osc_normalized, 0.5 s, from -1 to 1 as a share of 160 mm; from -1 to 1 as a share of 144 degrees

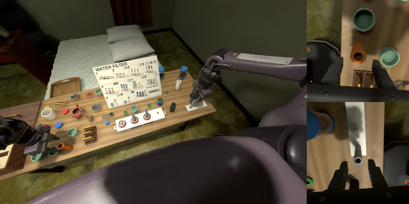R 414 -410 915, 0 0 -100, -100 0 0, 36. L 386 422 902, 0 0 -100, 100 0 0, 53. Base. Camera 121 -22 1483, 51 -17 -84, -31 -95 0

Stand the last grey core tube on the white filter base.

[-0.002, 0.000, -0.253, 0.000, 0.000, 0.000, 0.34, 0.000, 0.000, 0.000, 0.000, 0.000, 0.000, 0.04, 0.000, 0.000, 0.000]
